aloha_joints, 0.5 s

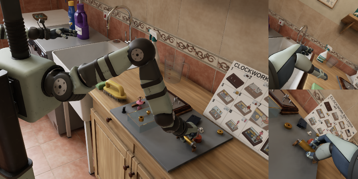R joints 154 47 -71 109 -49 14 -43, 317 -600 46, 22 -3 -97, 87 -45 21, 16, tips 12 25 104, 19 53 105, 5 54 105, -9 34 49. L joints 142 73 28 116 -10 -7 1, 534 200 272, 19 -97 -15, -98 -19 0, 81, tips 13 10 103, 18 -89 104, 3 -89 105, -11 -90 102. Torso joints 738. Base. Camera -514 -808 761, 75 42 -51, 50 -86 3
[2.472, 1.282, 0.494, 2.018, -0.166, -0.117, 0.019, 1.00, 0.013, 0.010, 0.103, 0.018, -0.089, 0.104, 0.003, -0.089, 0.105, -0.011, -0.090, 0.102, 2.691, 0.826, -1.244, 1.905, -0.858, 0.250, -0.746, 0.20, 0.012, 0.025, 0.104, 0.019, 0.053, 0.105, 0.005, 0.054, 0.105, -0.009, 0.034, 0.049, 0.738, 0.000, 0.000, 0.000]

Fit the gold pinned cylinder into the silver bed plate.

[2.473, 1.282, 0.494, 2.019, -0.165, -0.117, 0.019, 1.00, 0.013, 0.010, 0.103, 0.018, -0.089, 0.104, 0.003, -0.089, 0.105, -0.011, -0.090, 0.102, 2.609, 0.585, -1.031, 2.016, -0.710, 0.337, -0.534, 0.02, 0.014, 0.039, 0.100, 0.019, 0.046, 0.103, 0.005, 0.047, 0.102, -0.009, 0.035, 0.048, 0.737, 0.000, 0.000, 0.000]
